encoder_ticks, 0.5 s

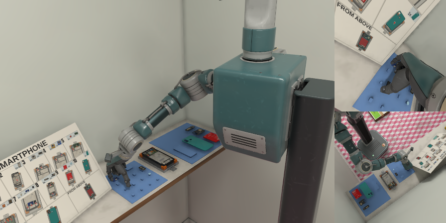R joints 69 17 -107 79 39 -59 88, 567 24 880, -13 0 -99, 99 -4 -13, 55, tips 15 -1 124, 15 94 125, 6 43 74, -10 40 66, -22 39 60. Torso joints 859. Base. Camera -190 711 1630, 54 -74 -41, -82 -57 -5
2828,2241,830,2946,2494,1378,3047,55,15,-1,124,15,94,125,6,43,74,-10,40,66,-22,39,60,859,0,0,2048

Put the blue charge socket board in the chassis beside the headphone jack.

2828,2257,816,2950,2489,1397,3053,54,15,-1,124,15,94,125,6,43,73,-10,40,65,-22,39,59,859,0,0,2048
